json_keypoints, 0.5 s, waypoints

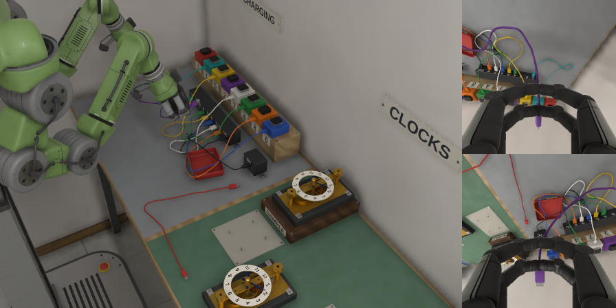R 456 -93 1070, 40 -14 -91, 34 94 1, 0, tips 18 -4 131, 18 5 132, -18 7 129, -18 -7 129. L 463 257 1071, 41 8 -91, -18 98 0, 0, tips 19 4 131, 18 -4 131, -18 -7 130, -18 7 130. Base. Camera 10 -1166 1966, 36 64 -68, 87 -49 -1
{"right": {"points": [408.0, -76.5, 1178.9, 452.3, -102.5, 1070.0, 459.1, -83.7, 1070.2], "thumb": [18.2, -4.1, 130.9], "index": [18.4, 4.6, 131.6], "middle": [-18.4, 7.5, 129.1], "ring": [-18.4, -6.8, 129.2]}, "left": {"points": [413.1, 248.2, 1179.7, 461.1, 267.2, 1070.9, 464.7, 247.5, 1070.9], "thumb": [18.6, 4.3, 130.7], "index": [18.4, -4.4, 131.4], "middle": [-18.4, -7.3, 129.7], "ring": [-18.4, 7.5, 129.5]}, "base": [0.0, 0.0, 0.000]}

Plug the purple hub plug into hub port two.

{"right": {"points": [408.3, -76.8, 1178.8, 452.6, -102.8, 1069.9, 459.4, -84.0, 1070.1], "thumb": [18.3, 19.4, 108.9], "index": [18.4, -29.9, 96.1], "middle": [-18.4, -23.5, 100.7], "ring": [-18.4, 23.7, 100.7]}, "left": {"points": [413.4, 247.9, 1179.7, 461.4, 266.9, 1070.9, 465.0, 247.2, 1070.9], "thumb": [18.8, -19.6, 108.7], "index": [18.4, 30.6, 95.5], "middle": [-18.4, 24.6, 99.7], "ring": [-18.4, -23.6, 99.6]}, "base": [9.1, 9.2, 0.000]}
